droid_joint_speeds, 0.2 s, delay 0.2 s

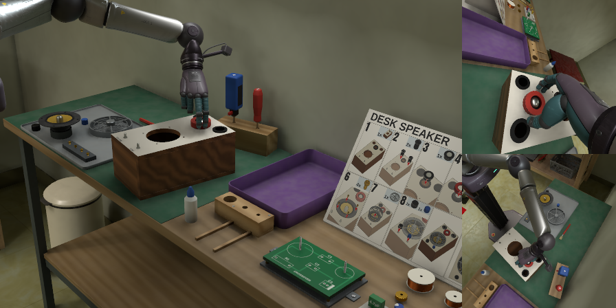R joints -10 88 -66 49 34 76 99, 629 -236 155, 0 0 -100, -56 -83 0, 68, tips 15 5 124, 24 88 125, 6 88 126, -10 42 64, -21 39 59. Torso joints 886. Base. Camera -424 -1495 821, 62 66 -43, 73 -68 1

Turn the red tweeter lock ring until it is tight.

[0.03, -0.60, 0.66, 0.91, 0.12, -1.75, -2.12, 0.30, 0.000, 0.000, 0.000, 0.000, 0.000, 0.000, 0.000, 0.000, 0.000, 0.000, -0.006, 0.004, 0.000, 0.000, 0.000, 0.001, 0.000, 0.000, 0.00]
